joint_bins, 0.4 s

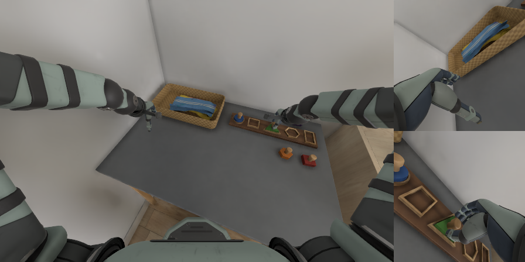R joints 139 33 9 102 27 11 -9, 568 -370 54, 7 -1 -100, 91 -40 7, 33, tips 13 16 104, 18 62 105, 3 62 105, -11 59 102. L joints 154 12 15 117 18 -1 -4, 523 184 130, 0 0 -100, -100 1 0, 81, tips 13 11 103, 18 -85 105, 3 -90 105, -11 -90 103. Torso joints 609. Base. Head 0 52. Camera 130 -1 555, 62 0 -79, 0 -100 0

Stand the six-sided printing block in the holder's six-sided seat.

141 131 129 132 136 121 125 122 128 125 128 128 130 128 128 130 128 128 131 128 128 128 128 128 128 128 128 254 128 128 128 128 128 128 128 128 128 128 128 128 128 128 128 128 128 128
